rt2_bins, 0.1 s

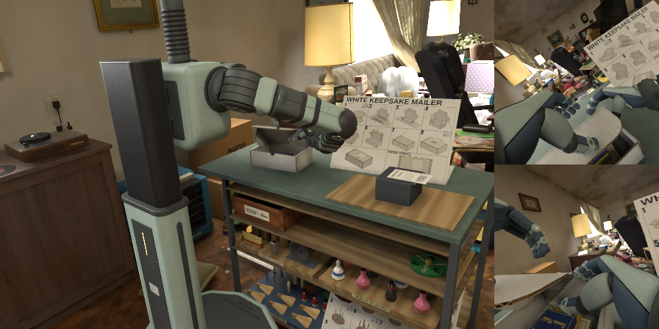R 572 -16 851, -1 94 -34, 97 9 24, 34, tips 12 12 105, 18 59 105, 3 58 105, -11 67 103. L 520 7 918, 19 -32 -93, -98 -5 -18, 56, tips 13 -5 104, 18 -74 105, 4 -74 105, -11 -74 102. Base. Camera -615 -872 1283, 67 65 -35, 67 -74 -9

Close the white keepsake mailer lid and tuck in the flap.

0 129 128 127 129 123 129 154 128 128 128 128 127 128 128 129 128 128 128 128 128 128 128 128 128 128 77 128 128 128 128 128 128 128 128 128 128 128 128 128 128 128
